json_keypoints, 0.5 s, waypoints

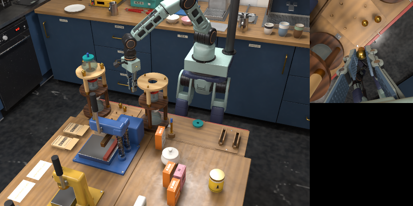R 450 -295 166, 1 -1 -100, -48 -88 0, 20. Base. Camera 1775 402 1172, -74 -31 -60, -37 93 -3
{"arm": {"points": [449.1, -294.0, 286.1, 459.4, -277.2, 166.1, 440.4, -312.0, 166.1]}, "base": [0.0, 0.0, 0.000]}

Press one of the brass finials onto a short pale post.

{"arm": {"points": [421.4, -214.6, 428.4, 426.2, -206.0, 308.4, 416.5, -223.7, 308.4]}, "base": [0.0, 0.1, 0.000]}
